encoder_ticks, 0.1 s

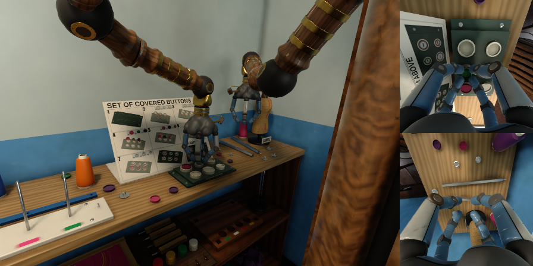R joints -16 32 47 82 -23 -104 9, 702 -400 160, 0 0 -100, 75 -66 0, 36, tips 0 -28 179, 28 0 179, 0 28 179, -28 0 179. L joints 10 59 -107 77 -119 69 -47, 587 -91 50, 0 0 -100, -56 -83 0, 24, tips 0 23 178, 22 0 178, 0 -21 178, -22 0 178. Torso joints 616. Base. Camera -100 281 392, 84 -45 -29, -46 -89 4
1863,2414,2580,2985,1781,863,2151,36,0,-28,179,28,0,179,0,28,179,-28,0,179,2165,2716,836,2920,694,2834,1508,24,0,23,178,22,0,178,0,-21,178,-22,0,178,616,0,0,2048

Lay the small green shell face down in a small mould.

1863,2414,2580,2985,1781,863,2151,37,0,-28,179,29,0,179,0,28,179,-28,0,179,2163,2715,836,2915,694,2831,1506,24,0,23,178,21,0,178,0,-20,178,-22,0,178,616,0,0,2048
